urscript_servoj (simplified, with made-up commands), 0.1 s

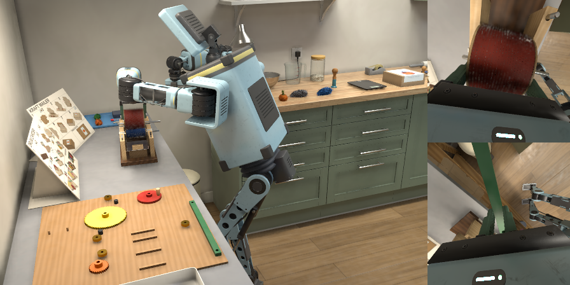R joints 131 58 -102 118 -81 88 142, 435 -273 1005, 0 -1 -100, -99 -13 0, 19. L joints 120 4 -94 68 -85 89 9, 556 -14 985, 3 3 -100, -83 -56 -4, 100. Torso joints 432. Base. Camera -607 1741 1620, 36 -86 -36, -93 -37 -4
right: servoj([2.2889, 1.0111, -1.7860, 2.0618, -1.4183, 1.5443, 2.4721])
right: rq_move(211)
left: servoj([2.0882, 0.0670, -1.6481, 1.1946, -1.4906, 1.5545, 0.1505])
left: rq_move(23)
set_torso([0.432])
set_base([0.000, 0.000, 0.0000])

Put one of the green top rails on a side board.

right: servoj([2.2889, 1.0103, -1.7867, 2.0635, -1.4194, 1.5450, 2.4744])
right: rq_move(254)
left: servoj([2.0861, 0.0678, -1.6534, 1.2064, -1.5004, 1.5487, 0.1612])
left: rq_move(47)
set_base([0.000, 0.000, 0.0001])
